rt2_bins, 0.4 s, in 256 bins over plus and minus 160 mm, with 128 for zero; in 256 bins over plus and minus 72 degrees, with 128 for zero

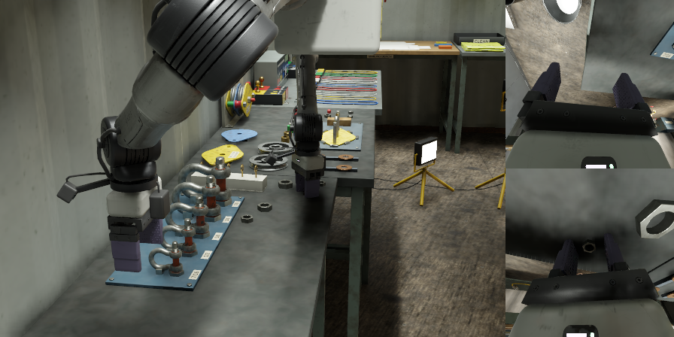R 83 -400 14, 0 0 -100, 52 -85 0, 45. L 260 386 189, 0 -1 -100, 0 -100 1, 87. Base. Camera -77 1221 597, 18 -94 -31, -98 -18 -2

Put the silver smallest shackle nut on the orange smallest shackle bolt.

0 128 128 128 128 128 128 242 128 128 128 128 128 128 19 128 128 128
